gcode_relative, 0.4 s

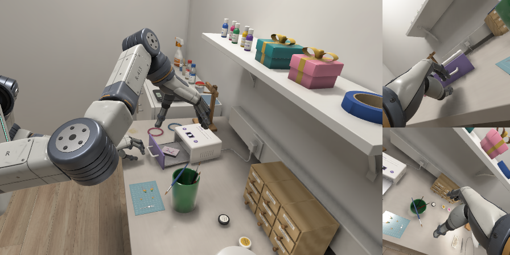R 525 -26 359, 0 0 -100, 100 0 0, 96, tips 15 -12 123, 21 106 124, 4 106 125, -13 107 122, -28 104 102. L 450 290 38, 69 15 -71, -70 -13 -71, 22, tips 15 -28 125, 24 -65 126, 6 -65 125, -10 -41 66, -22 -39 60. Camera 352 -606 689, 29 82 -49, 96 -28 10

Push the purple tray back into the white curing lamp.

T2 G91 G1 X37.2 Y7.3 Z-6.0 A0.0 B0.0 C0.0 S21.6
